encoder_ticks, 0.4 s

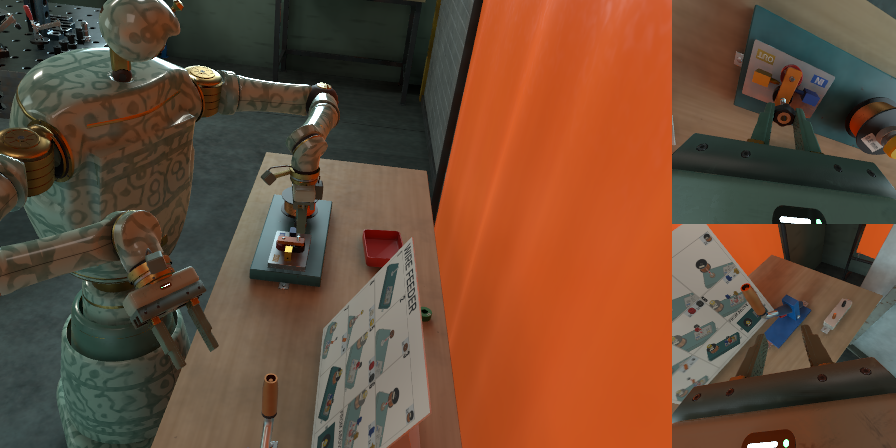R joints 87 68 -77 130 64 -97 -71, 553 -328 217, 78 -21 -59, -27 -96 -1, 48. L joints 89 53 -83 125 120 -112 143, 412 208 115, 0 -1 -100, -57 82 -1, 27. Torso joints 271. Base. Camera 1006 -821 886, -37 76 -54, 87 49 9
3042,2822,1168,3522,2772,944,1239,48,3066,2650,1106,3470,3419,770,3676,27,271,0,0,2048

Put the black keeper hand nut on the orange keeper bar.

3042,2822,1168,3522,2772,944,1239,48,3067,2647,1104,3471,3418,771,3683,17,271,0,0,2048
